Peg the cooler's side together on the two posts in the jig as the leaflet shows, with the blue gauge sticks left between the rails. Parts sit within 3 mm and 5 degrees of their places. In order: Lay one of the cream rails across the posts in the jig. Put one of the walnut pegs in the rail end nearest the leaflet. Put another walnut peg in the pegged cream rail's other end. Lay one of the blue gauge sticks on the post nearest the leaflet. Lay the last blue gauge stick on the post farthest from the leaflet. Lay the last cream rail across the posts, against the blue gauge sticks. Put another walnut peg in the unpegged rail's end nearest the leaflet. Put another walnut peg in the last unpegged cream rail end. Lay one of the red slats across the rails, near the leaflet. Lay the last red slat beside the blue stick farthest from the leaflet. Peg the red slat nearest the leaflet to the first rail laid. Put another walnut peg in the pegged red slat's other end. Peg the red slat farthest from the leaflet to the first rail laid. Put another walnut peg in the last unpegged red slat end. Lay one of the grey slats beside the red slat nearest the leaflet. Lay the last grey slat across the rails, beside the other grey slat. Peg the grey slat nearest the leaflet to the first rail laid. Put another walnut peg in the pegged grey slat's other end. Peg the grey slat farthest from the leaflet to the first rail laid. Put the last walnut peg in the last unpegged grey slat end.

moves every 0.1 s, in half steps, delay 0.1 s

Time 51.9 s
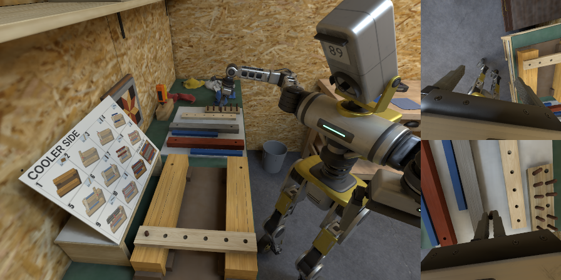C536 R510644527474597501500499600010e595599514 L570587294500600500414501551110e636558281

R485486385498470499500e482502504
R487488386498470499500e469504505
R487488386497470500500e466502505
R488488387497470500500e456494505
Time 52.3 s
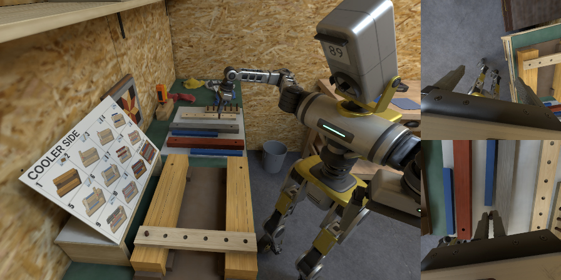C536 R507641503475597495478499598010e592599515 L570587294500600500414501551110e636558281

R489488386498470499500e448492507
R491490387500470500500e442494505
R494490386500472500500e430494501
R494490386499472502500e425492497
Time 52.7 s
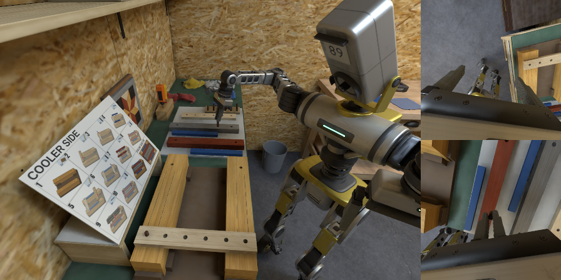C536 R505639478477597490457499590010e581598516 L570587294500600500414500551110e636557281

R495490388497470500500e415492490
R497488386498470499500e405486485
R499490386500470500500e399486478
R499490386500470500500e398486470
